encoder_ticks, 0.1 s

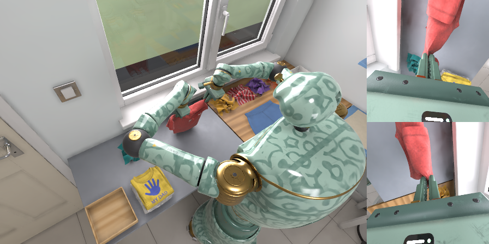R joints 87 23 -80 102 -145 109 131, 493 -48 305, 26 9 -96, 96 0 26, 7. L joints 92 37 -89 107 -136 99 130, 496 134 290, 26 -5 -97, -97 0 -26, 3. Torso joints 385. Base. Camera -31 490 1049, 49 -37 -79, -55 -83 5
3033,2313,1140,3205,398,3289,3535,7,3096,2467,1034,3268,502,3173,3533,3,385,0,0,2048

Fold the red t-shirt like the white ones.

3079,2298,1150,3155,410,3295,3497,5,3139,2452,1046,3225,513,3190,3494,0,385,0,0,2048
